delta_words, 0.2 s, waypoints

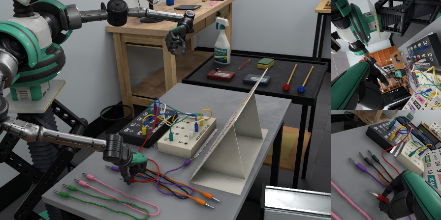R -164 722 917, -5 100 2, 41 0 91, 2, tips 15 35 124, 16 58 124, 7 45 63, -10 42 56, -22 42 51. L 26 476 1451, 24 43 -87, 96 1 27, 8, tips 15 -30 124, 15 -63 125, 6 -43 74, -10 -40 66, -22 -39 59. Base. Camera 1550, -3 46 89, 100 7 0

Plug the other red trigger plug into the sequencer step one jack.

R down 1 near 1 cw 10 close 2t503512496i501489496m500500500r500500500l501499500 L right 0 open 1t500500500i500500501m500500500r500500499l501499499 B500500500
